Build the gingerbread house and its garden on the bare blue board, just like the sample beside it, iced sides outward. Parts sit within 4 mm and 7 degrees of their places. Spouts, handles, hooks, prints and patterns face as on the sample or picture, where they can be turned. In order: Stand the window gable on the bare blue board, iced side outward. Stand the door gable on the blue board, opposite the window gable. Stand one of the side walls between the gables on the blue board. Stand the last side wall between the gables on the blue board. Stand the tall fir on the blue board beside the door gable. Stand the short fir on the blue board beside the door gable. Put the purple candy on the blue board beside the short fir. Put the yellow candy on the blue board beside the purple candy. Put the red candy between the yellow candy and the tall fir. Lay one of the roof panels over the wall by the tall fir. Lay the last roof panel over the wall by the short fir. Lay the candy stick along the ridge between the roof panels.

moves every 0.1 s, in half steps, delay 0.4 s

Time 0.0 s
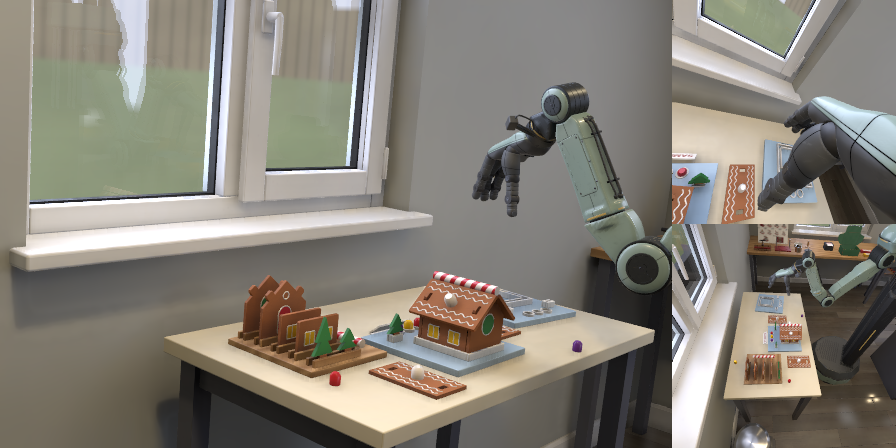C509 R587554697488599506467491594115t519487648i527625649m505626650r484626645e649571641

hold
B500500503
B500500510
B500500520
R499500498 B500500529
R498500496 B500500538
B500500545
B500500552
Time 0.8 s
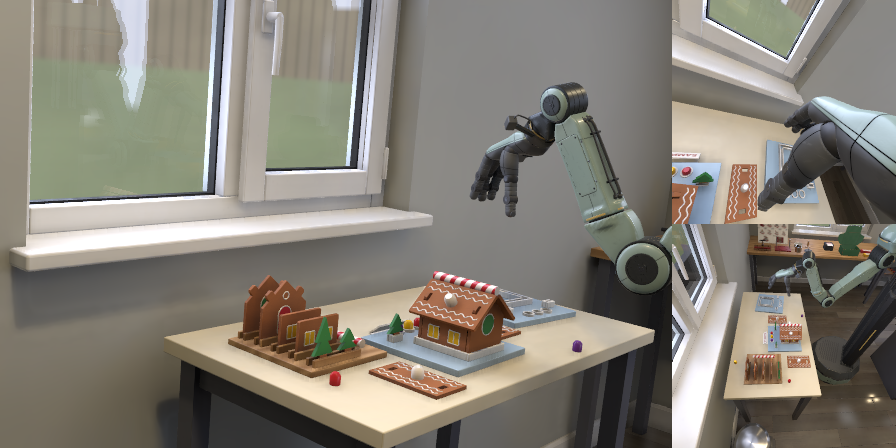C509 R584554693487599505464491593115t519487648i527625649m505626650r484626645e648571639

R499500498 B500500557
B500500561
B500500563
B500500564
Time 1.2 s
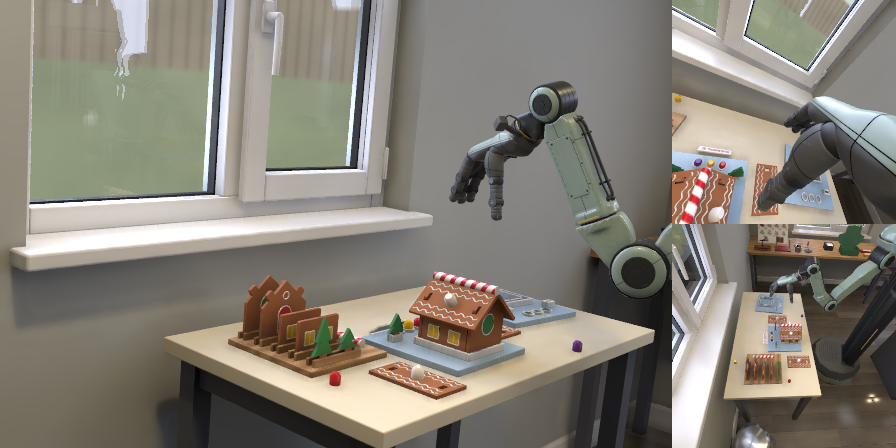C509 R570554674487599503452491587115t519487648i527625649m505626650r484626645e641571629

B500500563
B500500561
B500500557
B500500552
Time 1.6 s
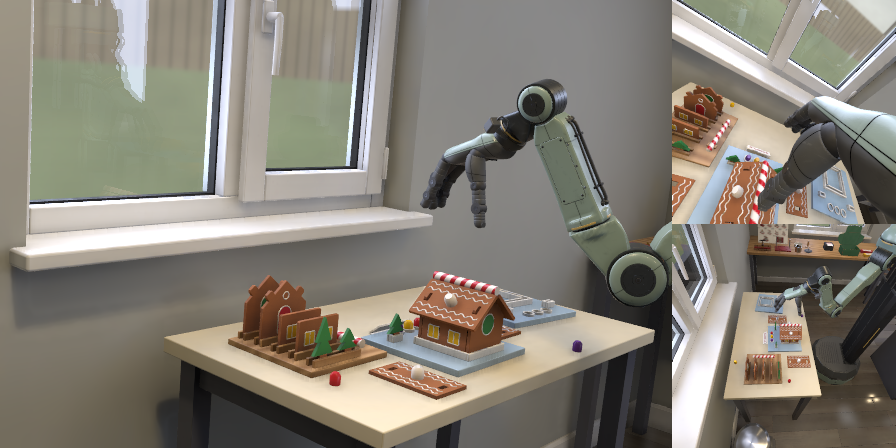C509 R557554647487599501438491578115t519487648i527625649m505626650r484626645e635571617

B500500545
B500500538
B500500529
R499500503 B500500520
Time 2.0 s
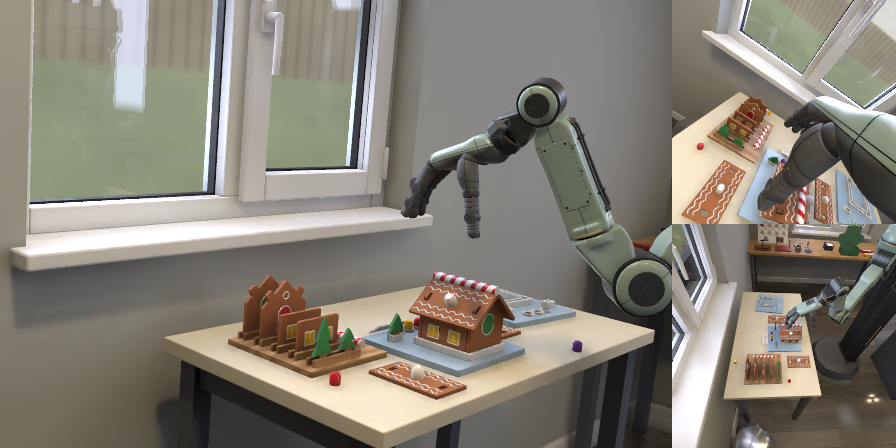C509 R547554613487599499424490564115t519487648i527625649m505626650r484626645e630571597

R500500504 B500500511
hold
hold
hold
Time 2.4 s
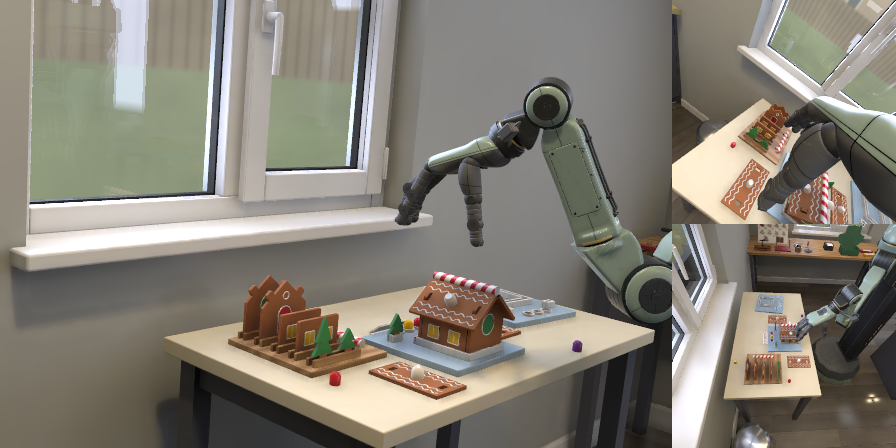C509 R545554598487599498419490557115t519487648i527625649m505626650r484626645e629571590

hold
hold
Ri499500500m500492500r500498500
Ri496500500m500469494r500477500
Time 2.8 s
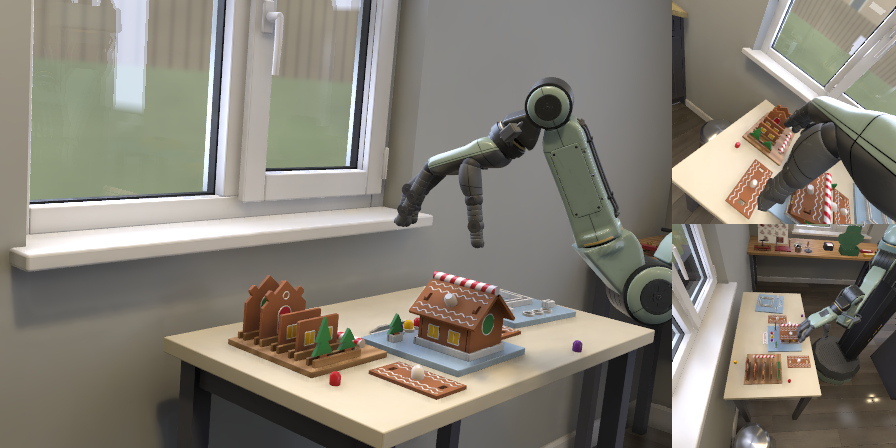C509 R545554596487599497418491556115t519487648i527625649m505626650r484626645e629571588

Ri494500499m501441472r501439484
Ri494500499m502440447r502428448
Rm502464454r502453439
Rr502486455
Rm501497492r501498486
Rm501499494r501500495
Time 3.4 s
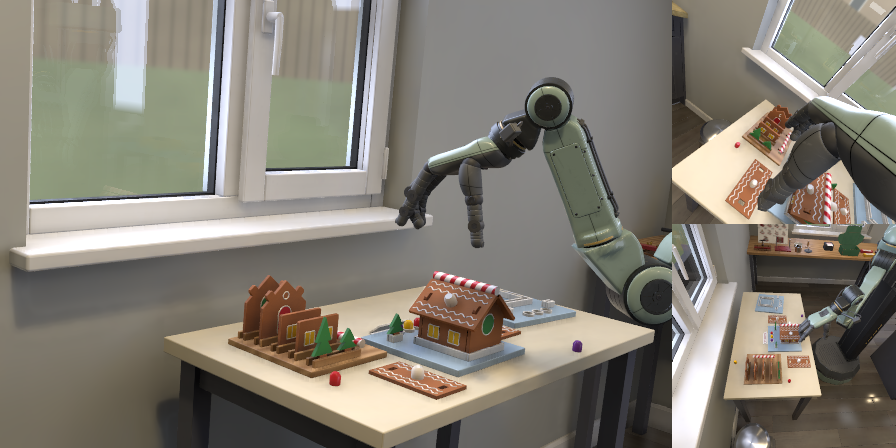C509 R545554597487599497418491556100t519487648i523625649m505589641r484595644e629571588

hold
Rm500500497
hold
hold
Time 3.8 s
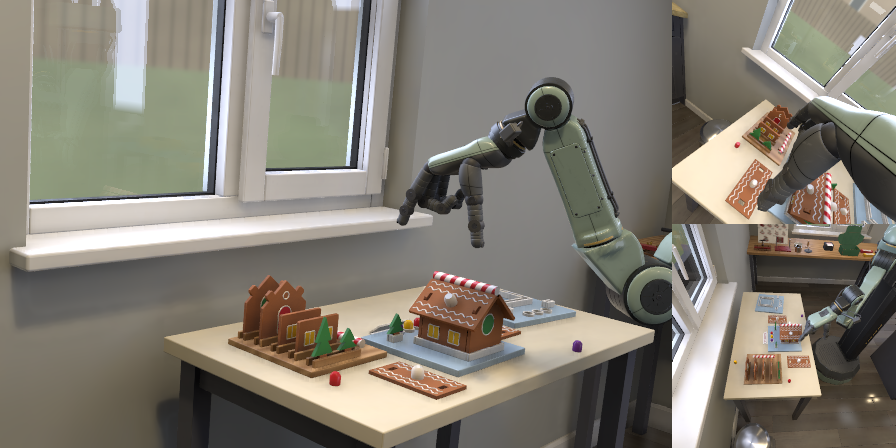C509 R545554597487599497418491556083t520487648i520625648m507553595r487548582e629571588

B501500502
B507500509
B518500519
R496502500 B530501531
B539501542
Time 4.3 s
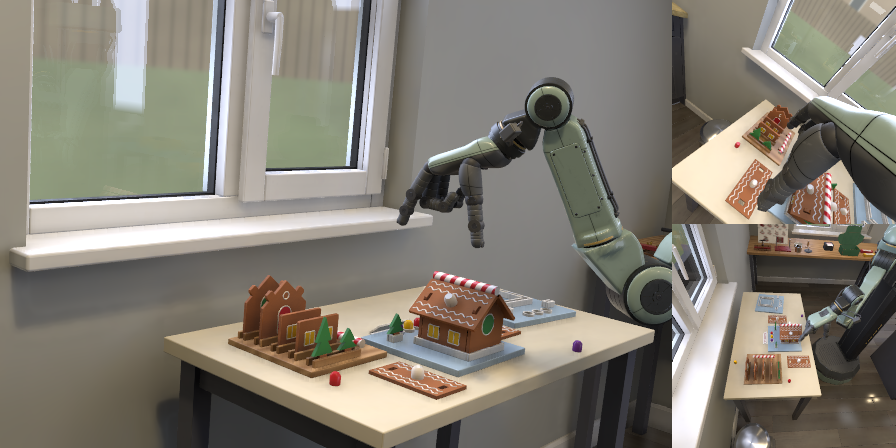C509 R545554596487599497418491556083t519487647i520625648m508552590r487548580e629571588

R495504498 B546502550
B552503556
B556503560
B556503559
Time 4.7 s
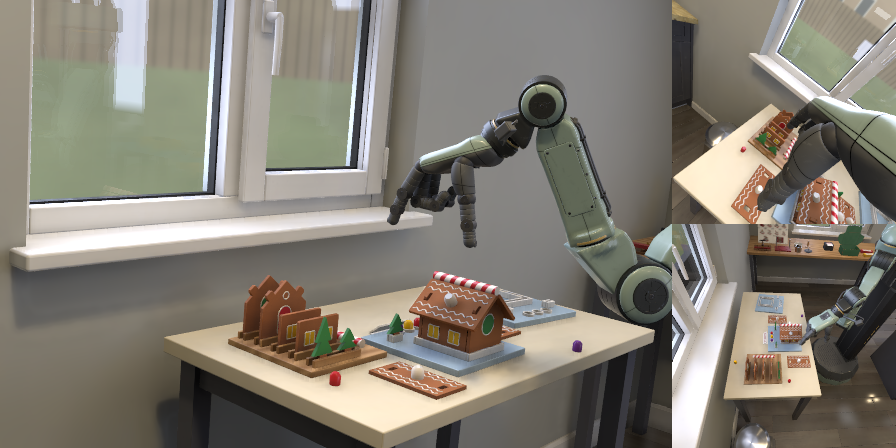C509 R537554588487599496414490550083t519487647i520625648m508552590r487548580e618571586

B555503558
B552503554
B545502548
B537502539
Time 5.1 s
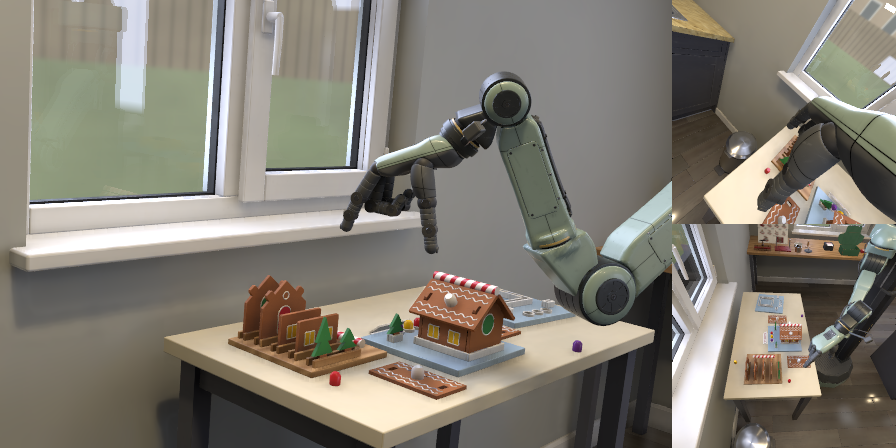C509 R518554567488599494407490535082t519487647i520625648m508552590r487548580e598571578

R503498501 B528501529
B517501517
R503498505
hold
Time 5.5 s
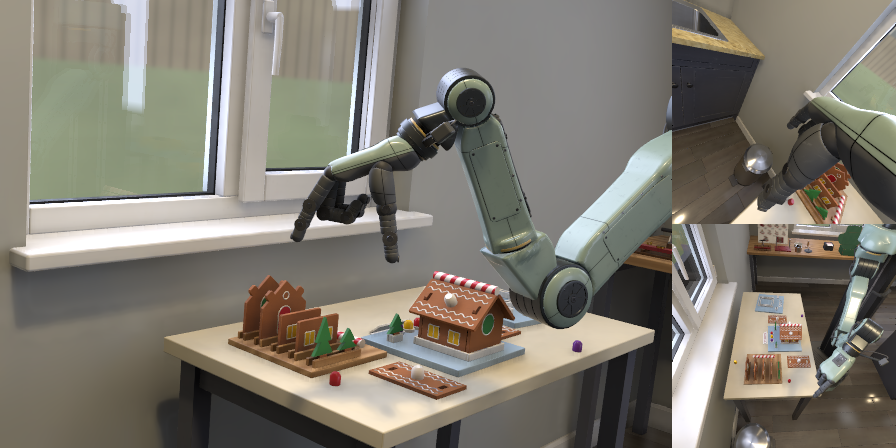C509 R503554544489599492402491519082t519487647i520625648m508552590r487548580e582571569

hold
hold
hold
R497500499
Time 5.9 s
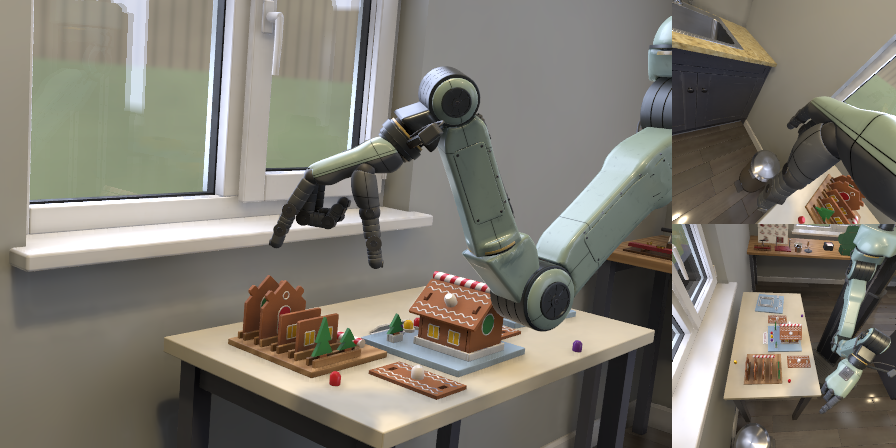C509 R499554539489599492402491515082t519487647i520625648m508552590r487548580e579571567

hold
hold
hold
hold
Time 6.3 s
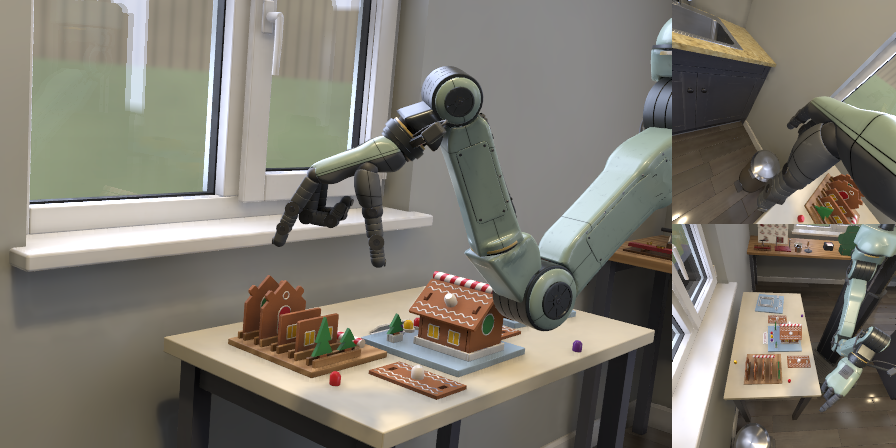C509 R500554538489599492402491515082t519487647i520625648m508552590r487548580e579571567

hold
hold
hold
hold
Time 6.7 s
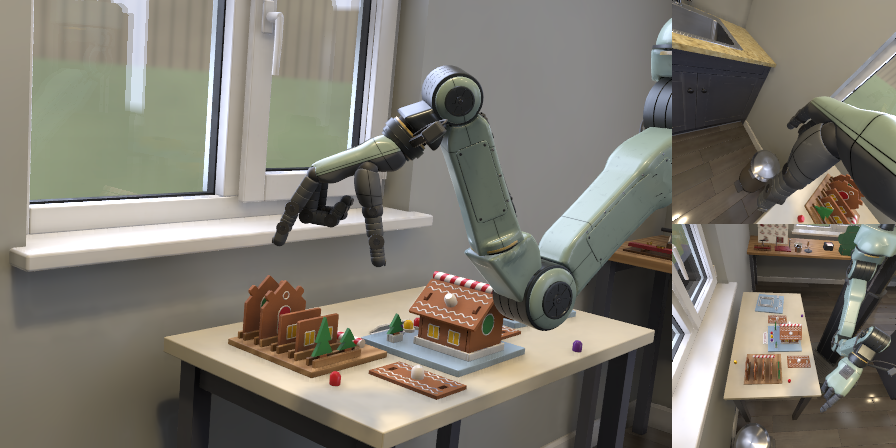C509 R500554538489599492402491515082t519487647i520625648m508552590r487548580e579571567

hold
R500502500e505498502
Re509494505
Re512490507
Re515488508
Re518488509
Re519486511
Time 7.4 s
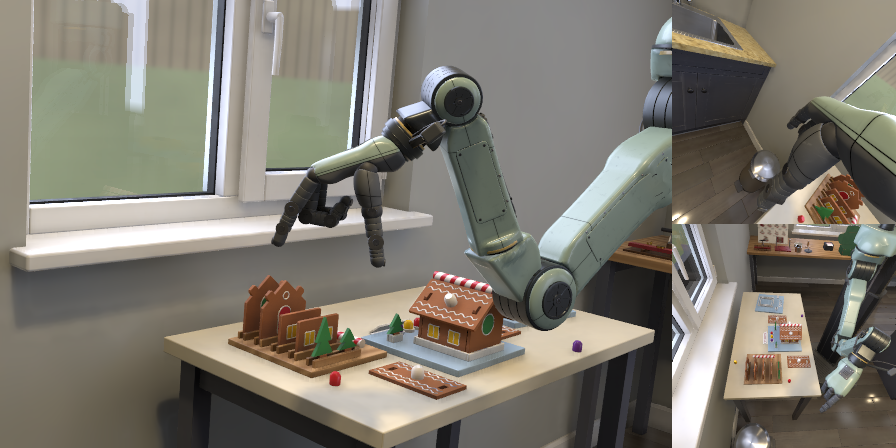C509 R500554538489599492402491515082t519487647i520625648m508552590r487548580e580571568

Re521484512
Re521482512
Re521480512
Re521480512
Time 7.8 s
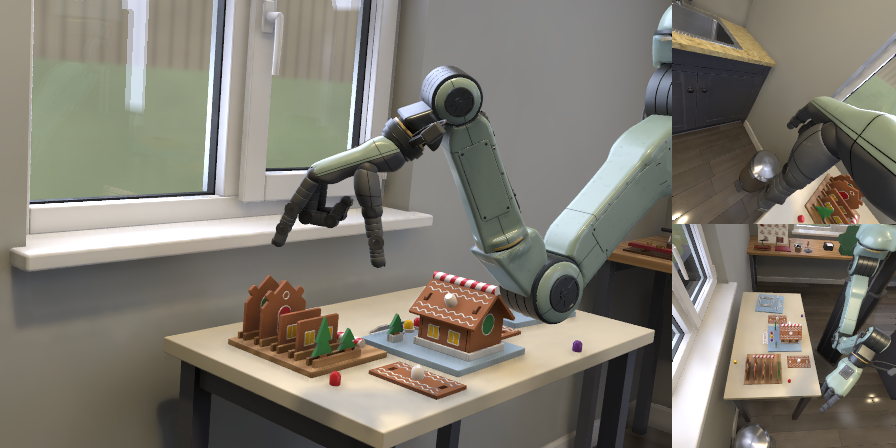C509 R500554538489599492402490515082t519487647i520625648m508552590r487548580e583568570

Re521480512
Re521478512
Re519478511
R500498500e515482508
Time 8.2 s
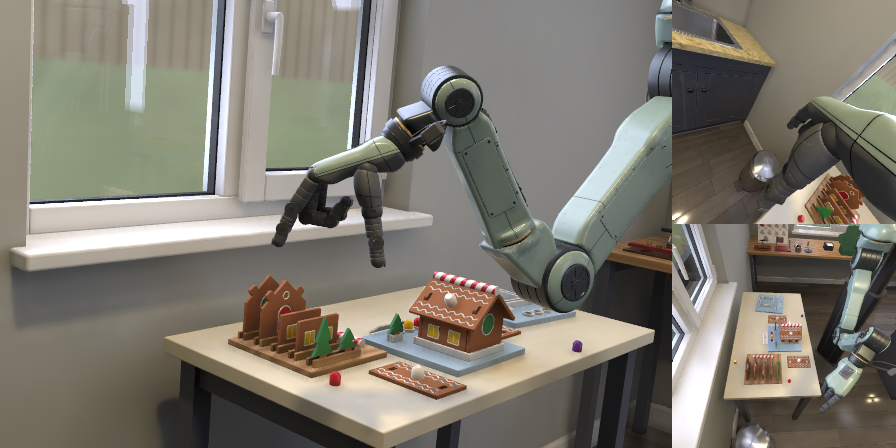C509 R500554538489599492402491515082t519487647i520625648m508552590r487548580e588563572

Re512486507
Re510488506
hold
hold
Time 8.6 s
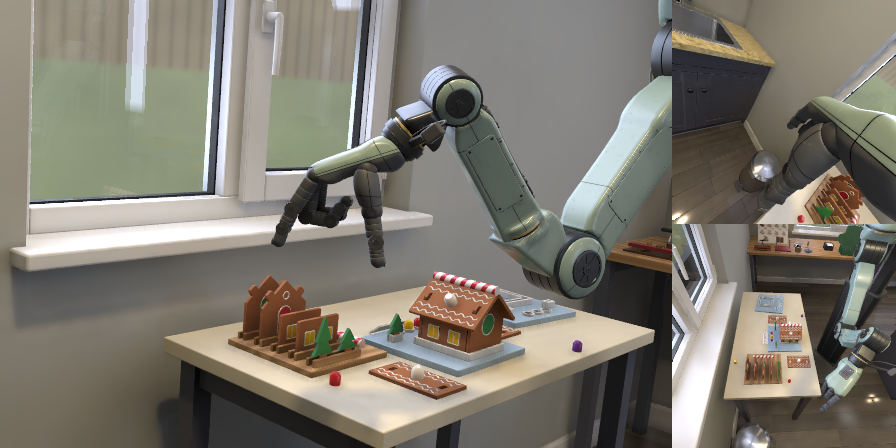C509 R500554538489599492402491515082t519487647i520625648m508552590r487548580e592559575

hold
hold
hold
hold
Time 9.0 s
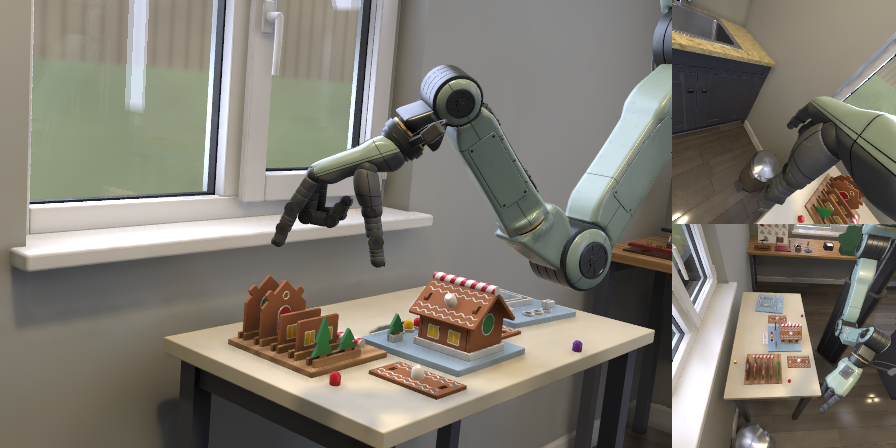C509 R500554538489599492402491515082t519487647i520625648m508552590r487548580e593557575

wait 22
R498500514t500501500i500494502
R493502532500498500500t500504501
R488504554502494499500t500505501
R484508574504490498500t500504501
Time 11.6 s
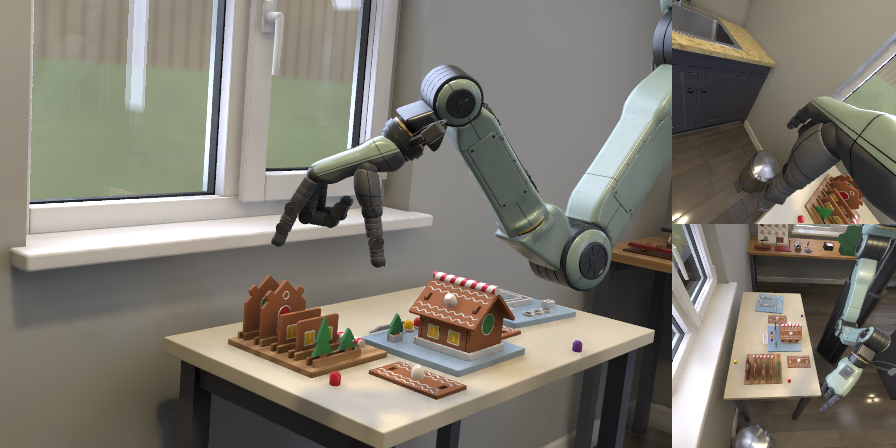C509 R500554538489599492402491515082t519487647i520625648m508552590r487548580e593557575

R480510592504482498500
R476514602506474499500
R476516607511468499500
R476518607511466499500
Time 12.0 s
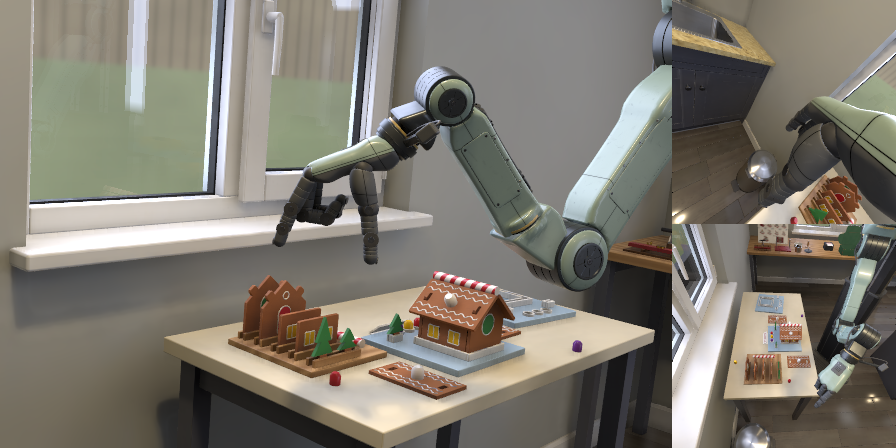C509 R498555549490599493401491511075t520492649i520619650m508552590r487548580e592558581

R477518604508468498500
R475518605509468500500
R476516607512466501500
R478518606512466501500
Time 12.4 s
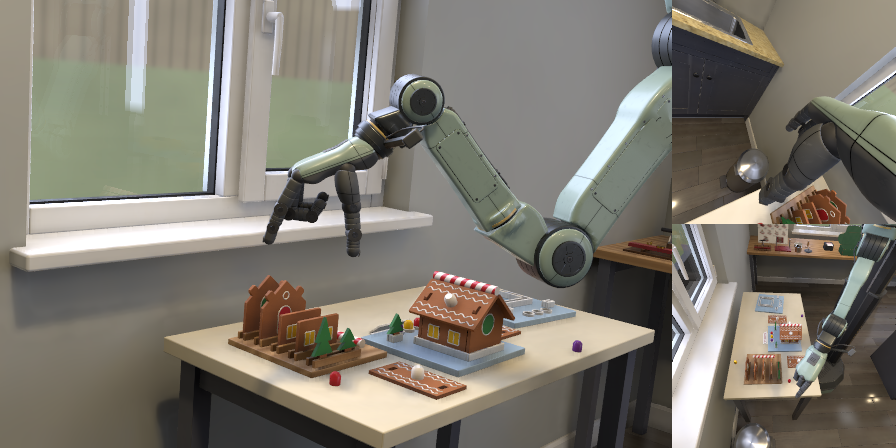C509 R493558572492600497401492487074t520492649i520619650m508552590r487548580e590560594

R477518604510466502500
R475516605510466502500
R476516607510468502500
R477518604510468502500
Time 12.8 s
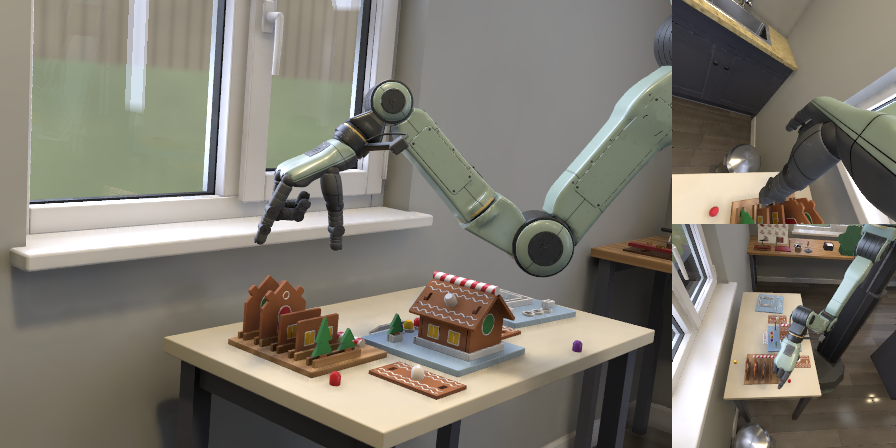C509 R487563596492600503408494462074t520492649i520619650m508552590r487548580e587558607

R479524603510468502500
R478528602509472505500
R479536594506480504500
R482542582504488503500
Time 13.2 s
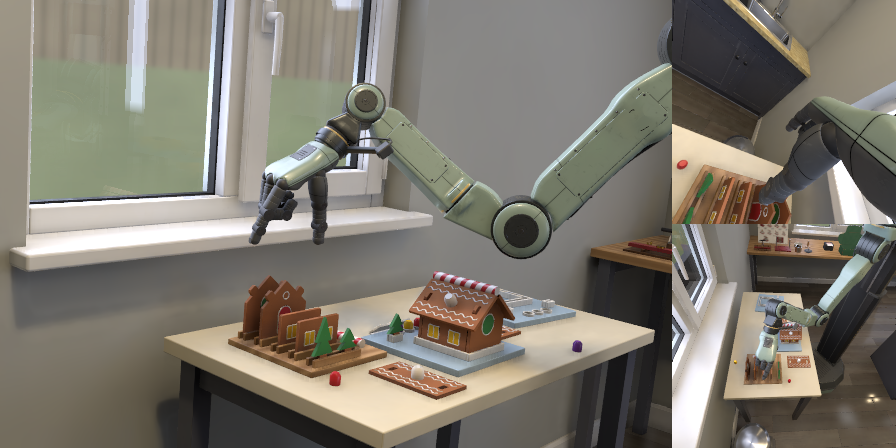C509 R482566619489599508421496439074t520493649i520619650m508552590r487548580e581553619

R485544561
R489544541
R494538520
R497530508
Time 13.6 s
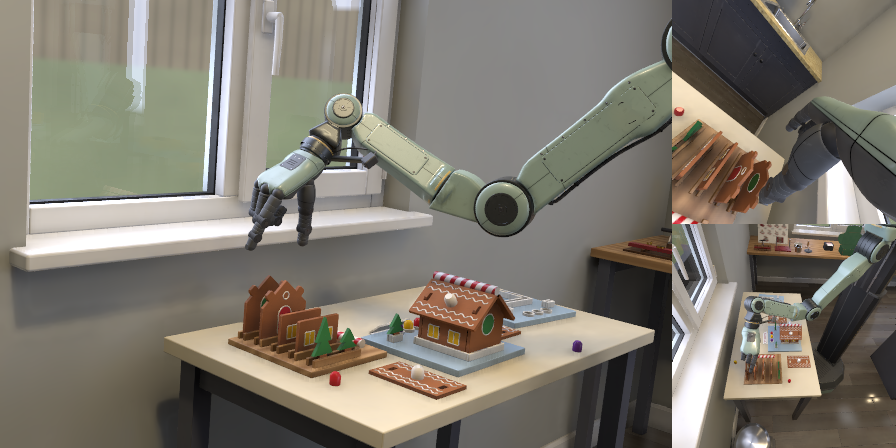C509 R477574640486599510432498427074t520493649i520619650m508552590r487548580e577546630

R498522501
R500512500
R502508499
R499504498
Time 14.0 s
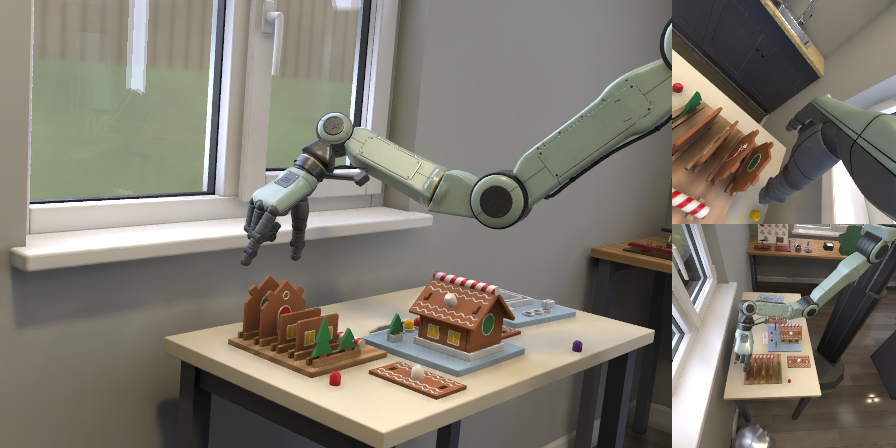C509 R475583646486599510432497427074t520493649i520619650m508552590r487548580e577545633

hold
hold
hold
R501512502
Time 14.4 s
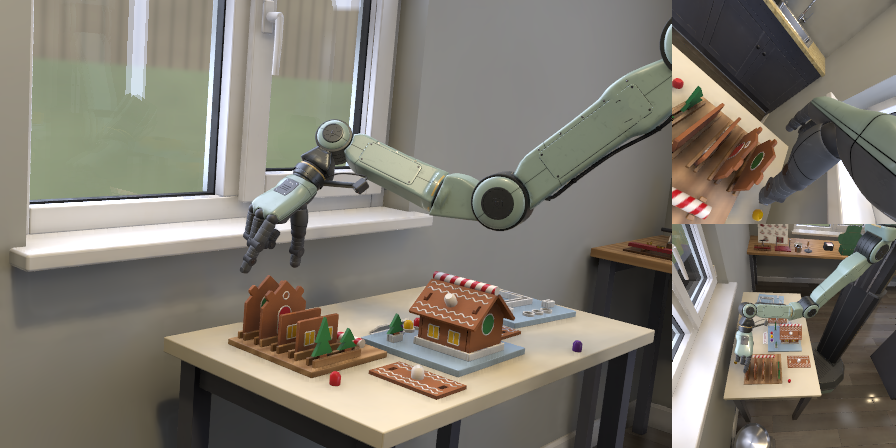C509 R475585646486598510432498427074t520493649i520619650m508552590r487548580e577546633

R501524502
R500530500
R498530501
R498530501
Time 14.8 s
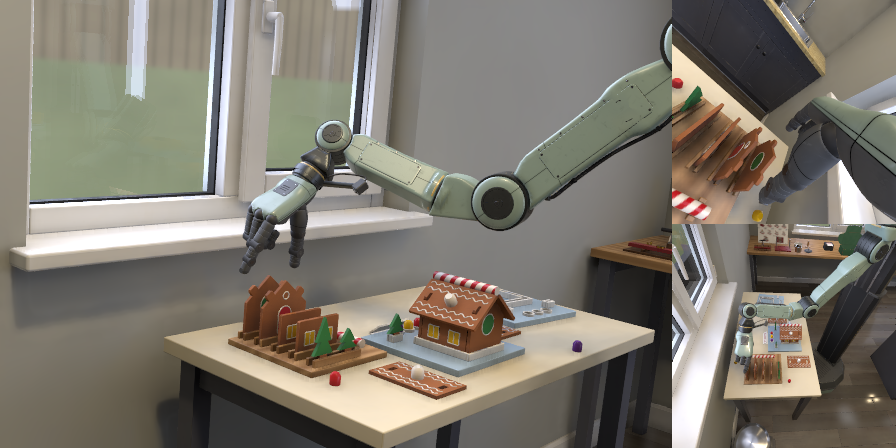C509 R475586646486598510432498427074t520493649i520619650m508552590r487548580e578546633

R499528503
R499526503
R498520501
R500510500
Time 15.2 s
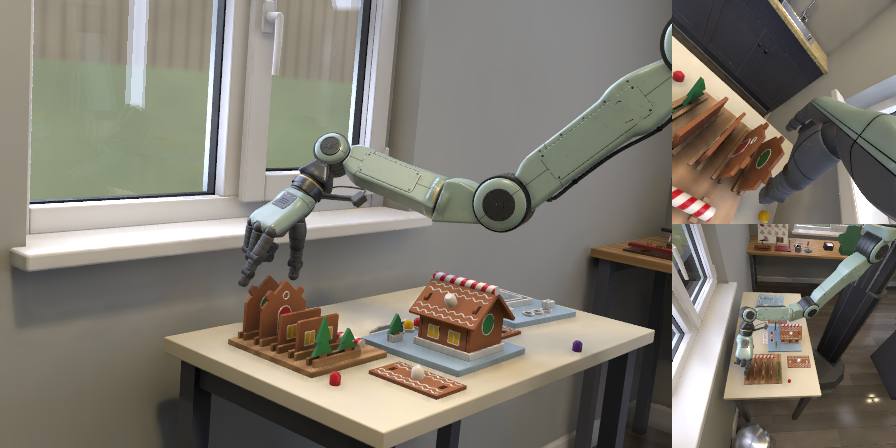C509 R475592646486598510432498427074t520493649i520619650m508552590r487548580e578546632

hold
R500500500
hold
Rt500501500i500498500
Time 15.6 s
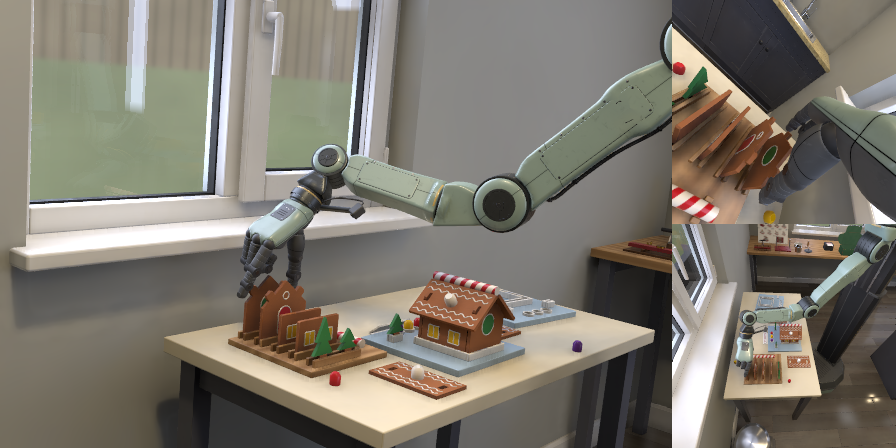C509 R474597647486598510432498427074t520493649i520619650m508552590r487548580e578546632

Rt500505500i500495500
hold
Rt500504500i500496500
Rt500504500i500496500
Rt500504500i500496500
Rt500504500i500496500
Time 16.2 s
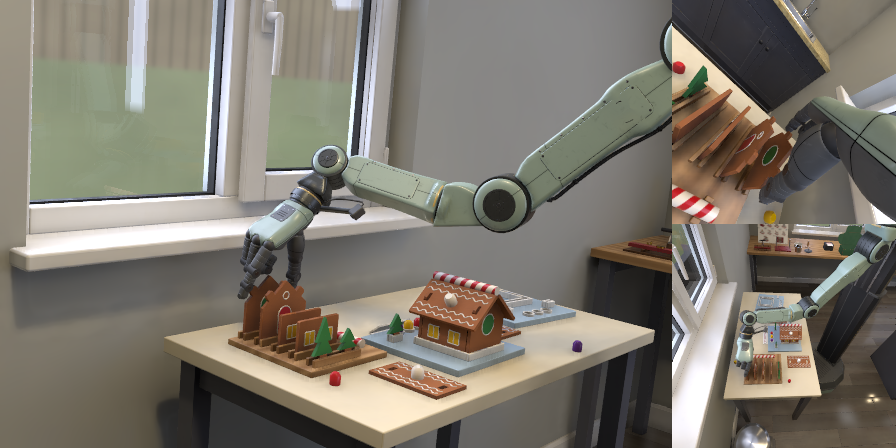C509 R474597647486598510432498427068t520496649i520615650m508552590r487548580e578547632

Rt500501500i500499500
Rt500506501i500494501m500500498r500500498
Rt500511501i500489501m500499496r500500496
Rt500512501i500488501
Rt500512501i500488501m500500496r500500496
Rm500500496r500500497
Rt500512500i501489500m500500496r500500497
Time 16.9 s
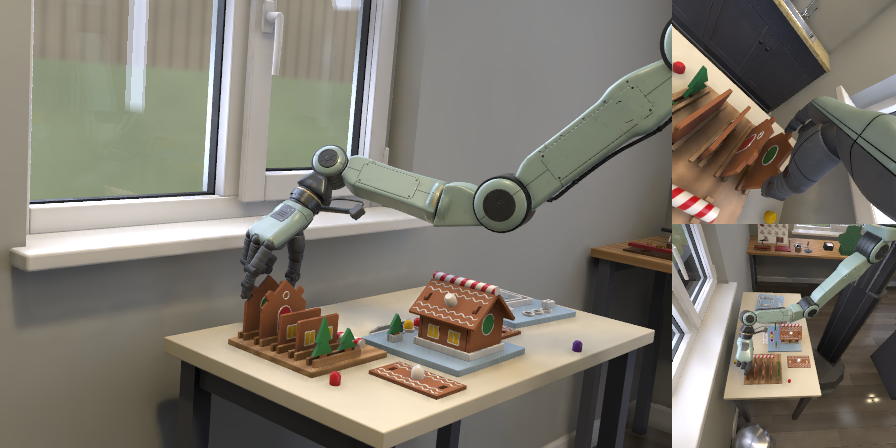C509 R474597647486598510432498427060t520501649i520609650m508552588r487548578e578547632

Rm500500496r500500497
R500498500
R500488500m500500496r500501497
R500476500
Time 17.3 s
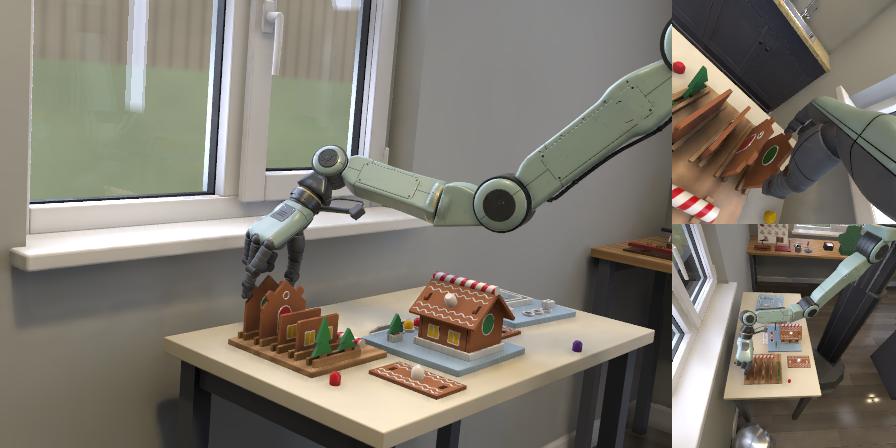C509 R474597647486598510432498427057t520503649i519607651m508552583r487548574e578547632

R504472503m500501497r500501497
R509472509
R520474528502504499500m500502499r499501498
R535476545499508498500
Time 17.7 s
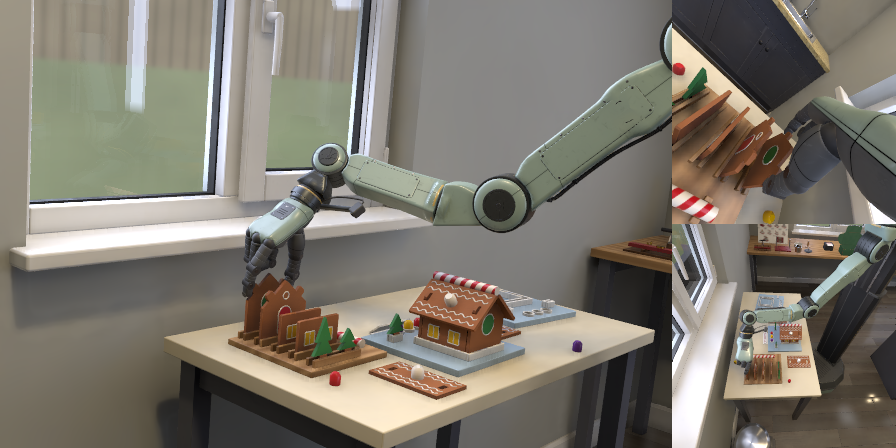C509 R474595647486598510432498427056t520504649i520607650m508552578r487549570e578546632

R549476561499518498500m500501499r499502499
R555476569500528500500
R554478565500536500500
R547484555500538500500
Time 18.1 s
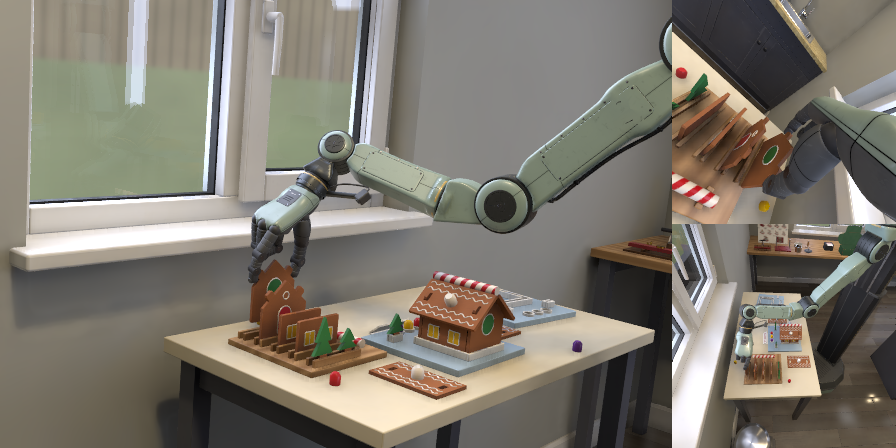C509 R479589653486598511430498429057t520504649i520607650m508554576r486550568e581548635

R540488547502538499500
R536490543502538499500
R536490543502538499500
R537492540500538500500
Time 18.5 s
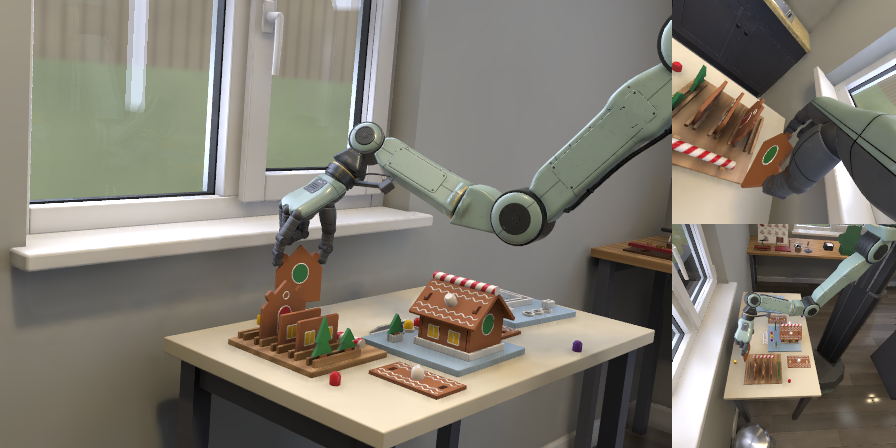C509 R490584667489598514414497448057t520504649i520607650m508554576r486552567e590554636

R539494539499538498500
R537494540501538497500
R538494537502540499500
R538494537502538499500
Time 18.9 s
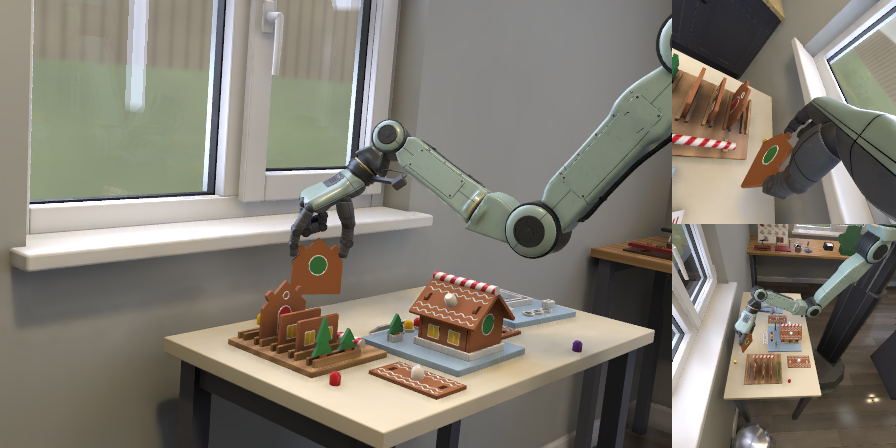C509 R499582676493598516403497475057t520504649i520607650m508554576r486552567e597559635

R540494536502538499500
R541492536502538499500
R541492536500538500500
R541492536500538500500
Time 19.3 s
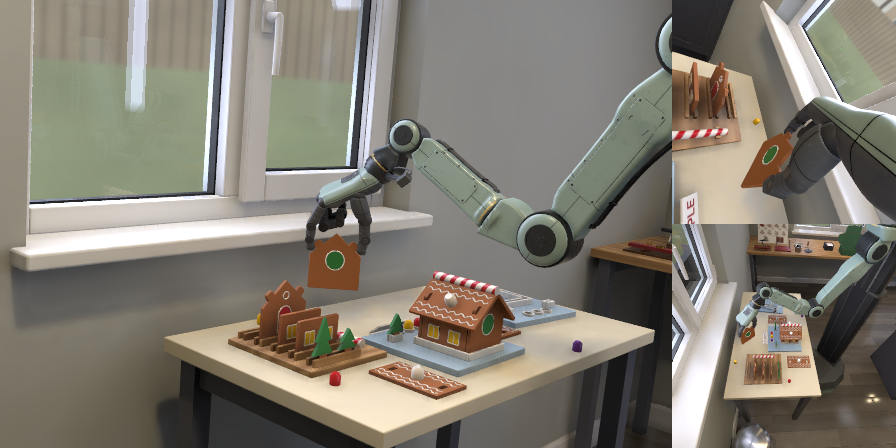C509 R508581685499598517400498505057t520504649i520607650m508554576r486552567e602562633

R543490535502538499500
R544490532502538499500
R544490532502538499500
R542490533501538497500
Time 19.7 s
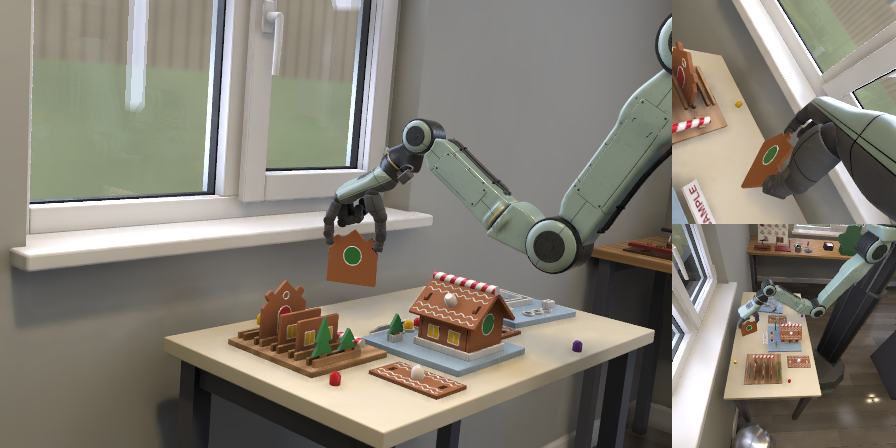C509 R517579693504599517406498534057t520504649i520607650m508554576r486552567e606563632

R543490535501538497500
R541490536500538500500
R542492533500538500500
R542492533502538499500
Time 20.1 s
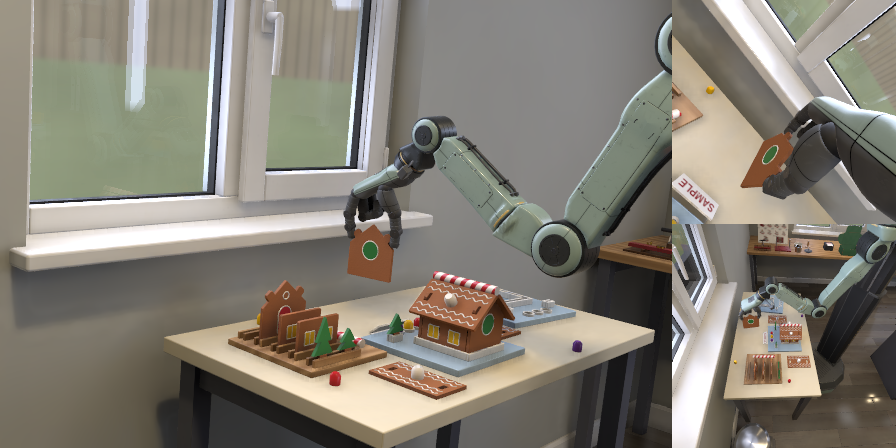C509 R526577699508598516418497557057t520504649i520607650m508554576r486552567e607564631

R543492535501540497500
R542492537501540497500
R542496537502538499500
R543498535500538500500
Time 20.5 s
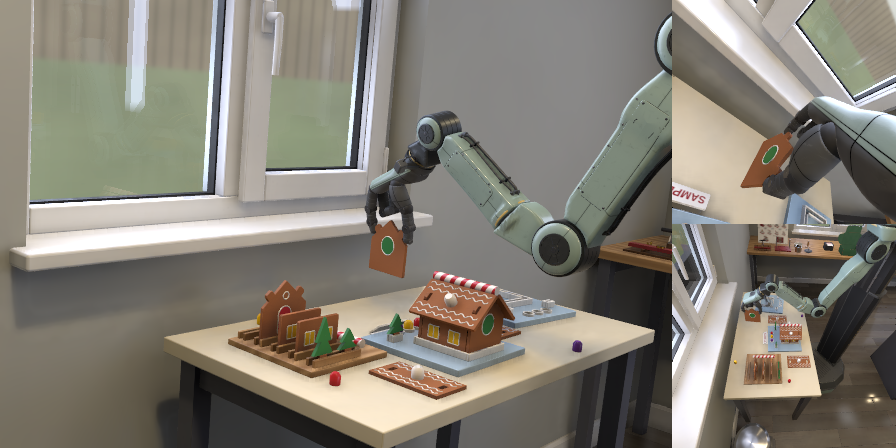C509 R535575707512599513438498578057t520504649i520607650m508554576r486552567e608564632

R543496535499538498500
R542496537501538497500
R541500538502538499500
R542502537500538500500
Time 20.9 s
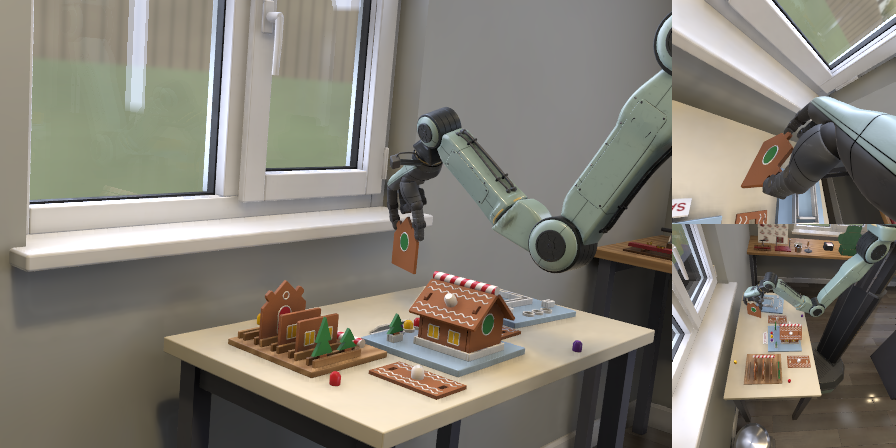C509 R546574715515598508467498594057t520504649i520607650m508554576r486552567e607563636

R542500537500538500500
R542502537502538499500
R542504537502538499500
R541506538499538498500
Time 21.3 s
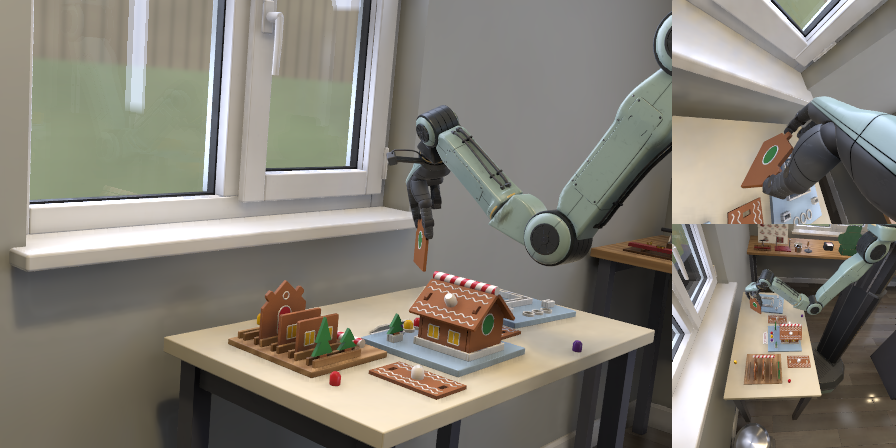C509 R556574724517598503496498600057t520504649i520607650m508554576r486552567e605560640

R541506538499538498500
R541506538502538499500
R543508539502538499500
R543510539500538500500
